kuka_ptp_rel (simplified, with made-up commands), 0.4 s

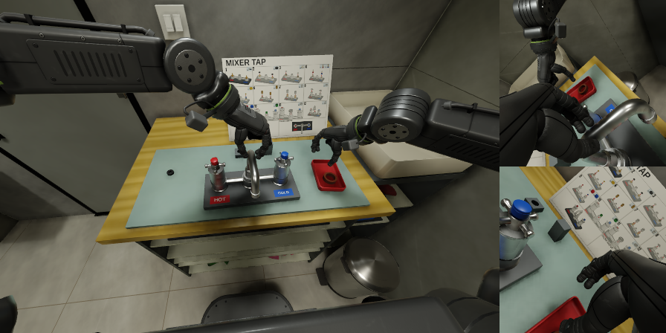R joints 123 77 -114 130 77 -62 41, 451 -252 112, 0 0 -100, 96 29 0, 49, tips 12 8 105, 20 70 106, 6 70 105, -8 34 56, -18 33 50. L joints 124 28 -106 108 131 -46 -20, 405 -43 184, 0 1 -100, -2 100 1, 15, tips 13 -24 105, 20 -52 106, 5 -52 105, -8 -34 53, -18 -33 48. Torso joints 626. Base. Head -6 48. Camera 132 -9 445, 67 -7 -74, -10 -99 0

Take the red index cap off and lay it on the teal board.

R: PTP_REL {A1 0.04, A2 -0.02, A3 0.02, A4 0.03, A5 0.03, A6 -0.05, A7 0.03}
R: GRIP(49.0)
L: PTP_REL {A1 1.13, A2 3.20, A3 0.66, A4 -1.22, A5 2.70, A6 -3.91, A7 -3.43}
L: GRIP(20.7)
L: SET_thumb({thumb_x 0.4, thumb_y 1.6, thumb_z -0.9})
L: SET_index({index_x 0.5, index_y -2.8, index_z -1.1})
L: SET_middle({middle_x 0.0, middle_y -1.6, middle_z -0.1})
L: SET_ring({ring_x 0.0, ring_y 0.1, ring_z 2.1})
L: SET_little({little_x -0.2, little_y 0.0, little_z 1.1})
